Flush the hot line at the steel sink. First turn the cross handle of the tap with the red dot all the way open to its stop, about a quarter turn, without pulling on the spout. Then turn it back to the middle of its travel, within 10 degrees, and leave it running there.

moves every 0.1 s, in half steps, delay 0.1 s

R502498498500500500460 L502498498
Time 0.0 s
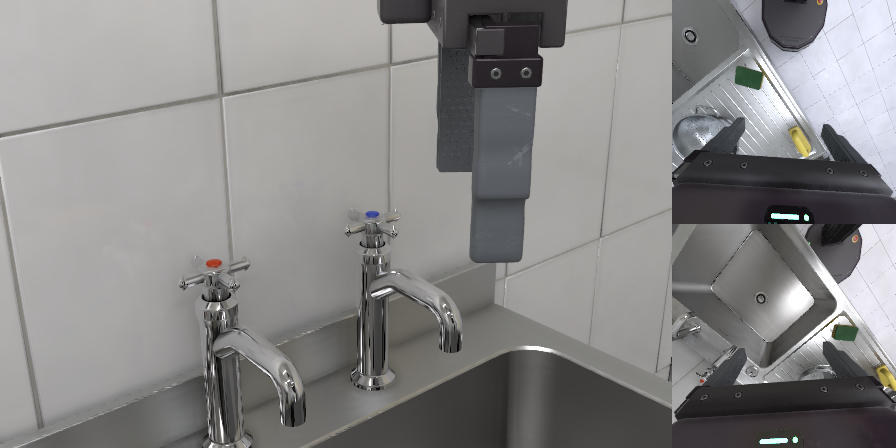C521 R515537344500600500500500400110e591471334 L479546245500600500500500400110e552471197

R495502509502492498460
R481510528506482497460e460498497
R466520548513470493500e437504501 L502500496
R454526565517462490460e423510501
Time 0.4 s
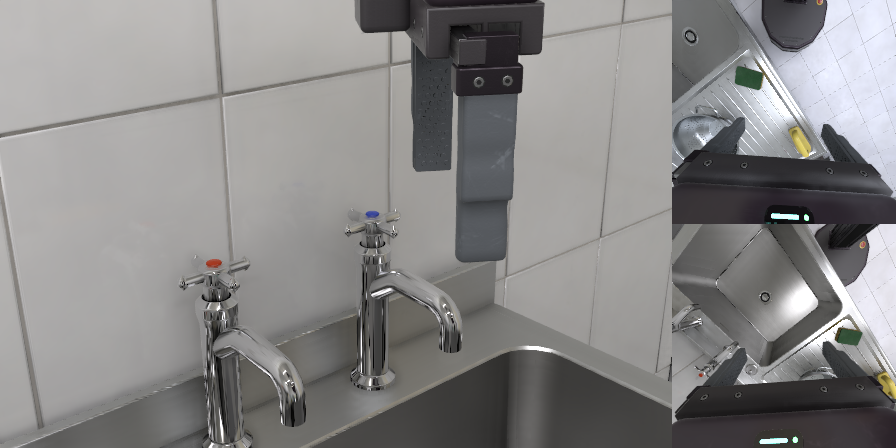C521 R511539350503600505514504401094e584471333 L479546245500600500500500400110e552471197

R449528573517456490466e418514499
R449528575517454488500e418520499
R451524577519454488500e418526499
R451524575519454488500e420530499
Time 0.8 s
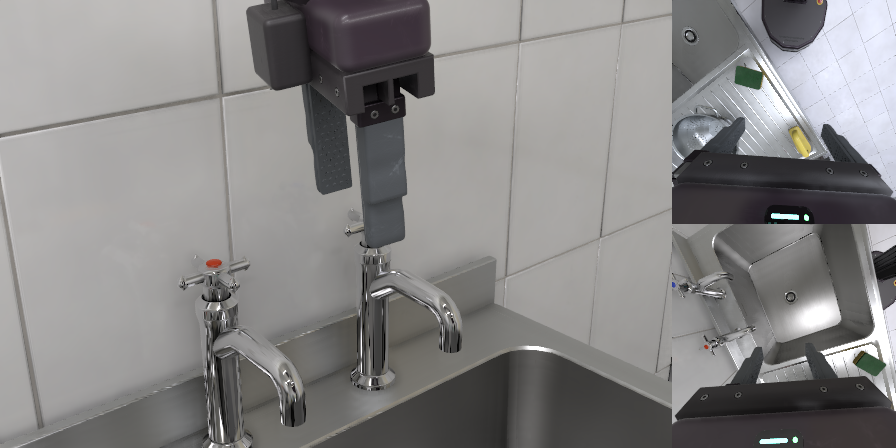C521 R499546367508598519546513412060e567475333 L479546245500600500500500400110e552471197

R451526575519454488500e426534499
R449528575519454488500e432536500
R449532575519454488500e438538499
R451534575517454490500e446540500
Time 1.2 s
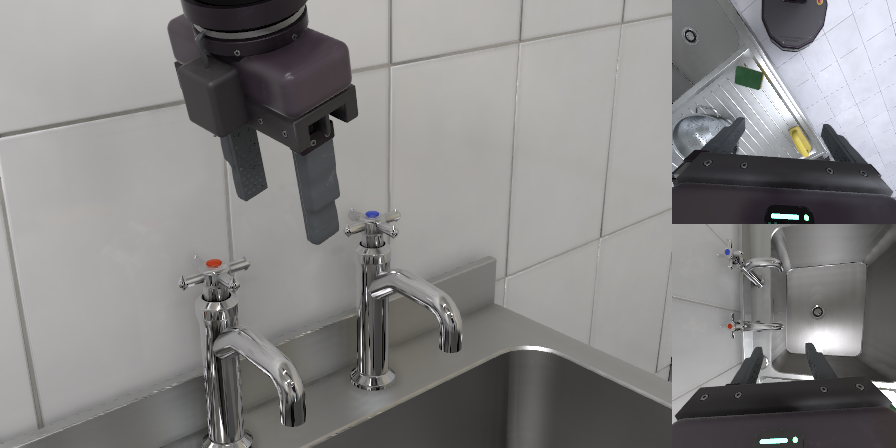C521 R488553384509593535575517436060e553482333 L479546245500600500500500400110e553470197

R453536575517454490500e452540500
R455538575519454490500e457544509
R458542572519454490500e465554522
R462548570519454490500e474558529
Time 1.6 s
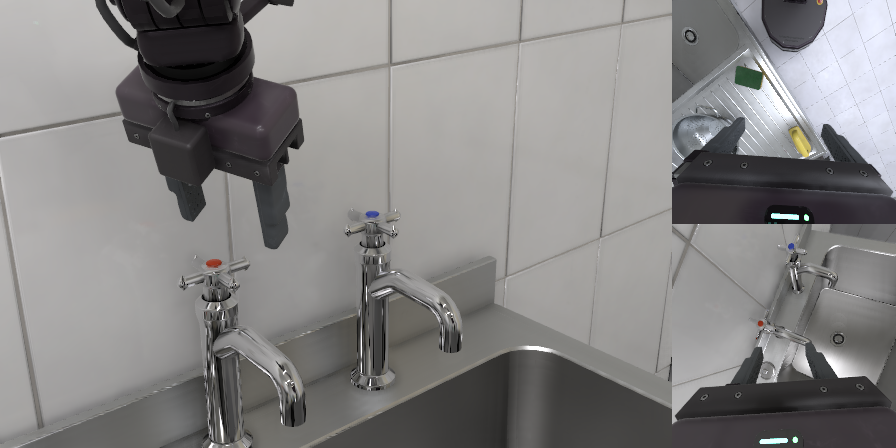C521 R477562401502587549593516467060e545491336 L479546245500600500500500400110e553470197

R473548561517460490500e483550528
R485540545513468493500e489536523
R493524523508480497500
hold
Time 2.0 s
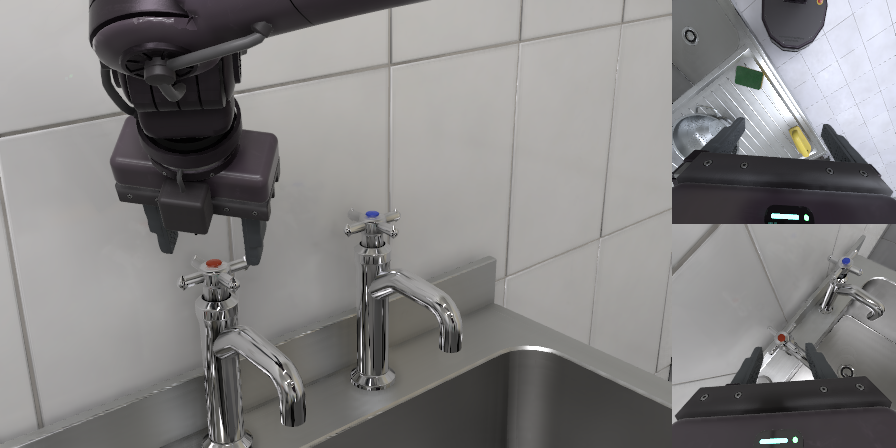C521 R473571412495582557599511492060e544498341 L479546245500600500500500400110e553470197

R502496496
hold
hold
hold
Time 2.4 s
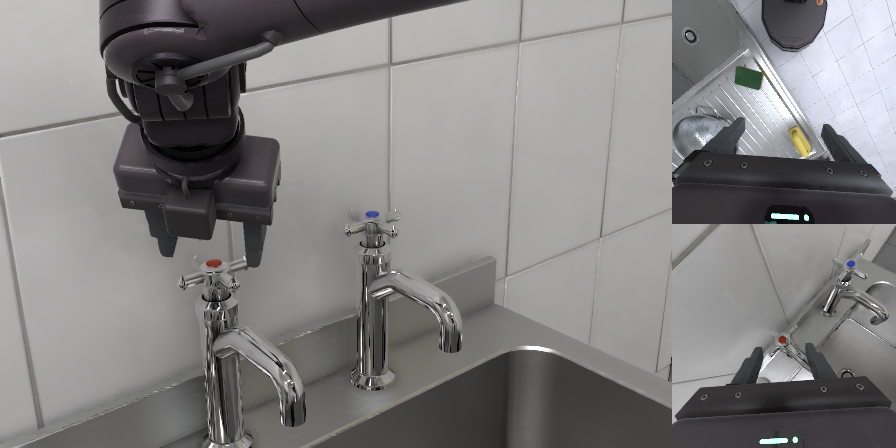C521 R473571412495582557599512492060e544498341 L479546245500600500500500400110e553470197

hold
R506496497
hold
hold
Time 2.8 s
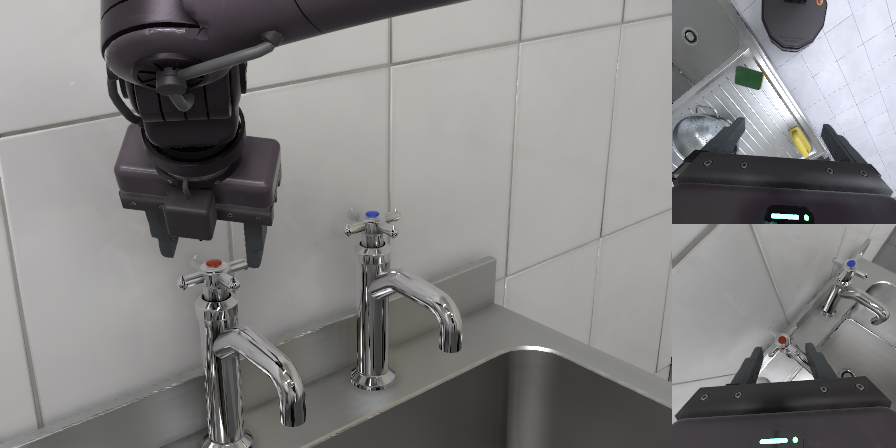C521 R473571412495582557599512492060e544498341 L479546245500600500500500400110e553470197

hold
hold
R501510506
R500524514500498500500
R499538524
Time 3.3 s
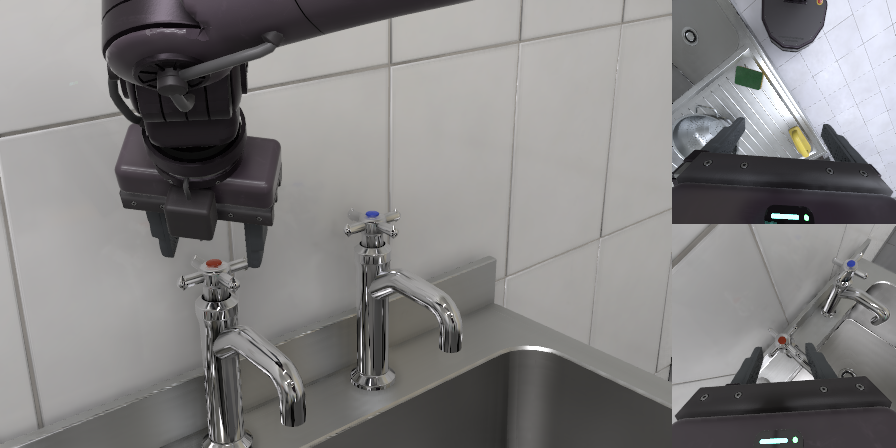C521 R473573413495582557599512492060e543500341 L479546245500600500500500400110e553470197

R499542530
R499536526
R500526516500498500500
R503512506
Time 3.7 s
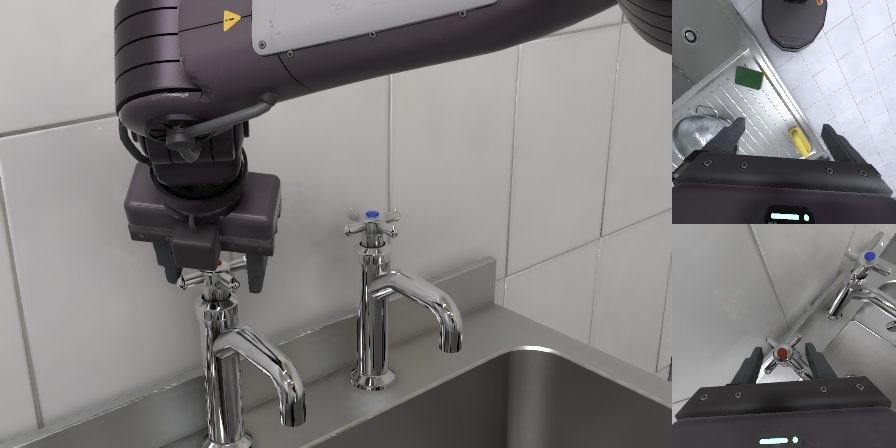C521 R472582419495582557599511493060e540507342 L479546245500600500500500400110e553470197

R504500498
hold
R504496496500500500460
R504498496500500500460
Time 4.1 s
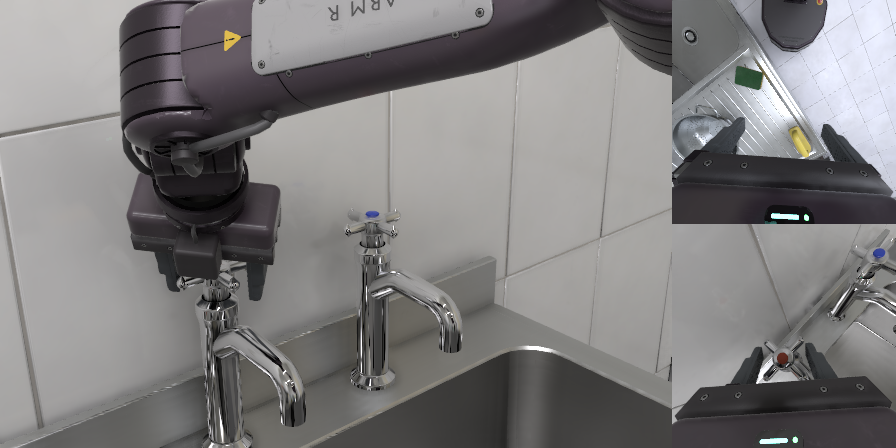C521 R472583420494582557599511494060e540507343 L479546245500600500500500400110e553470197

R504498498500500500460
hold
R504496496502500500460
R505498494502500500490
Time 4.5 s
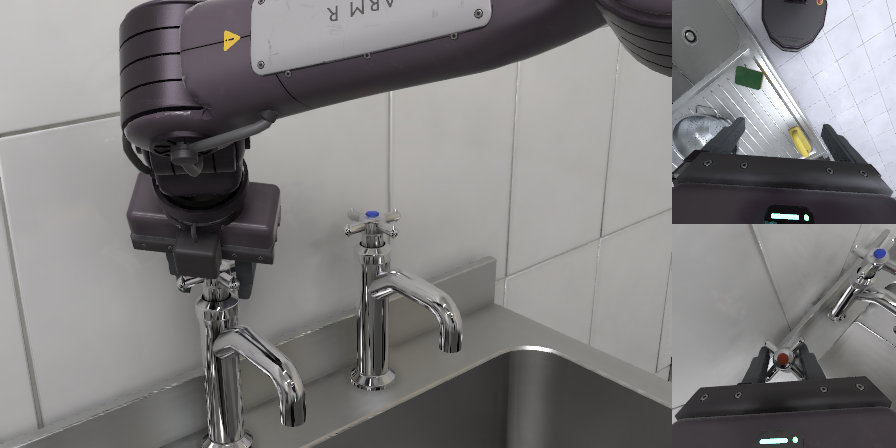C521 R472583420494582556599511494040e540507343 L479546245500600500500500400110e553470197

R505498494502500500490
R505498494502500500490
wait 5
R503498494502490500500
R501498494502480500500
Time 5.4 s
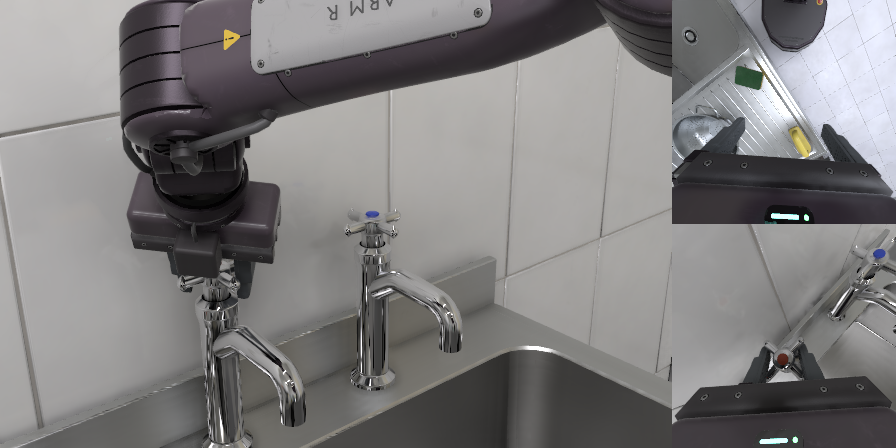C521 R472583420494583556599511495040e541507343 L479546245500600500500500400110e553470197

R501498494502468500500
R499498494504460502500
R501498494504466502500
R501498494504478502500
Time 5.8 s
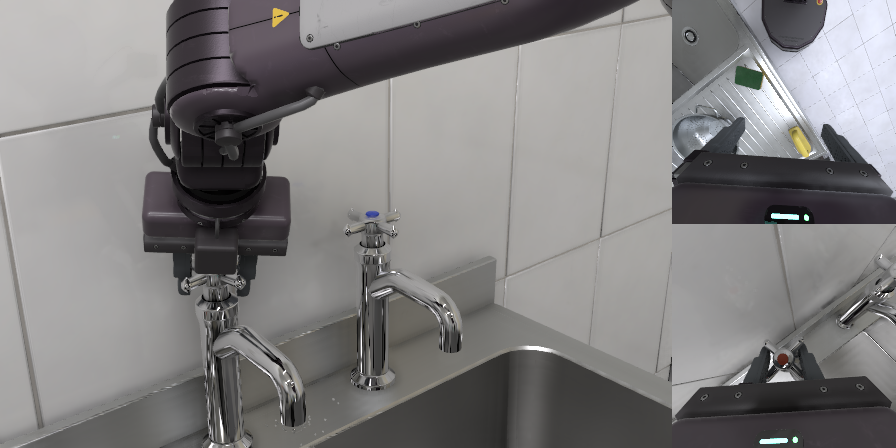C521 R471583420482583552598510517039e548503347 L479546245500600500500500400110e553470197

R501498494504484502500
R501498494504484502500
R501498494504484502500
R501498494504482502500
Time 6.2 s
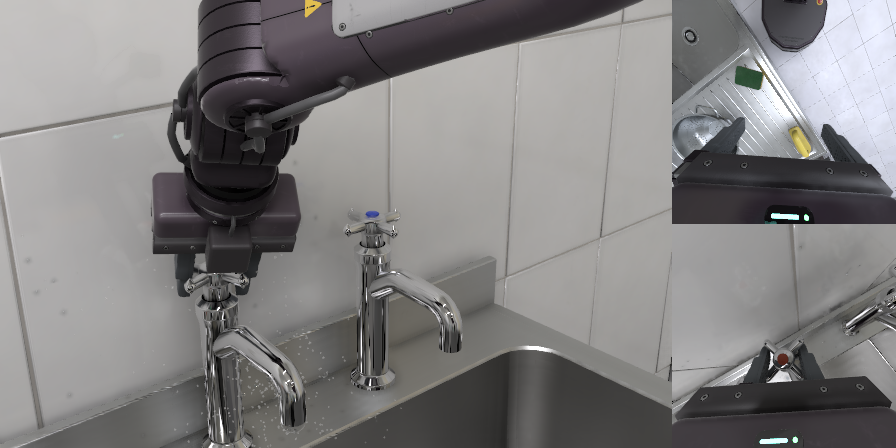C521 R471583420477583550596510526039e551502349 L479546245500600500500500400110e553470197

R501498494504472502500
R501498494504462502500
R499498492504458504500
R499498492504456504500
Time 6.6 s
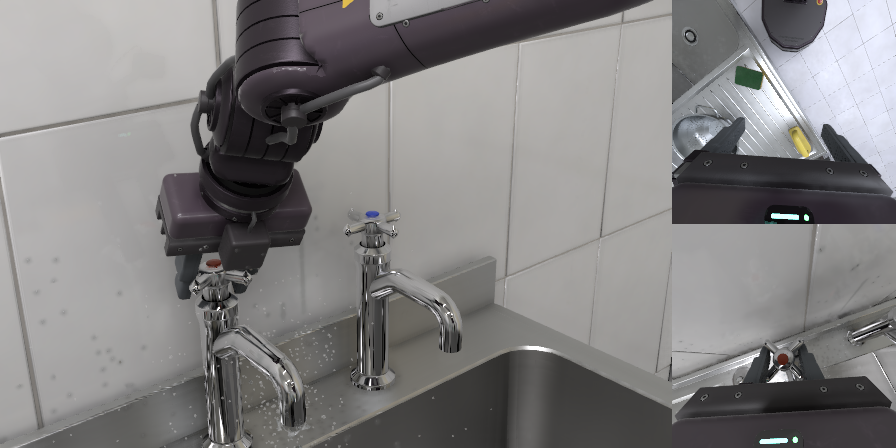C521 R470583419467584544588510547039e557501352 L479546245500600500500500400110e553470197

R499498492503456506500
R499498492503456506500
R499498492503456506500
R499498492503458506500
